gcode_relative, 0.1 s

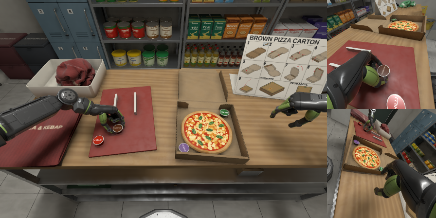R 420 -422 152, 8 15 -98, 50 85 17, 32, tips 15 14 124, 15 79 126, 7 43 74, -10 40 66, -21 39 59. L 473 199 27, -38 -33 -87, -65 76 -1, 20, tips 15 -22 124, 15 -70 126, 6 -43 70, -9 -40 62, -21 -40 55. Base. Head 0 49. Camera 101 -1 577, 66 0 -75, 0 -100 0

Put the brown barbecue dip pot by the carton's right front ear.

T1 G91 G1 X0.0 Y0.0 Z0.0 A0.0 B0.0 C0.0 S31.5
T2 G91 G1 X0.0 Y-0.3 Z5.0 A0.0 B0.0 C0.0 S4.8
T2 M100 (middle) 0.0 0.0 -1.9
T2 M100 (ring) 0.0 0.0 -1.3
